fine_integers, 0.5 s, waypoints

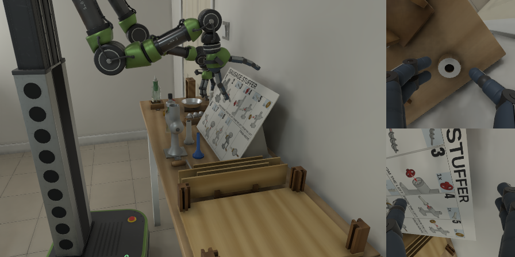R 639 -223 265, 72 0 -69, 69 0 72, 126, tips 0 -75 146, 12 74 147, -12 74 147. L 607 393 36, 0 0 -100, 65 76 0, 54, tips 0 36 146, 12 -36 147, -12 -36 147. Base. Camera 384 -1276 545, 8 92 -40, 100 -9 -1
63937,-22259,26494,17453,17435,7427,12610,0,-7486,14559,1151,7369,14672,-1151,7369,14672,60742,39315,3561,10805,29470,-61,5441,0,3576,14568,1151,-3553,14703,-1151,-3596,14691,0,0,0

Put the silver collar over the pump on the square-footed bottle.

63956,-22232,26494,17454,17432,7437,12610,0,-7483,14560,1151,7360,14675,-1152,7360,14675,60761,39177,1877,10801,29473,-58,3749,0,2623,14573,1152,-2651,14685,-1151,-2692,14673,-5,0,0
